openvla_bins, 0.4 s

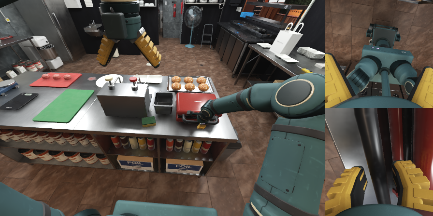R 236 91 761, 2 45 89, 7 -89 45, 38. L -78 -107 301, 0 73 68, 100 5 -5, 87. Camera 673, 0 -73 -68

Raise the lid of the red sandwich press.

128 133 140 127 128 128 105 128 128 128 128 128 128 254
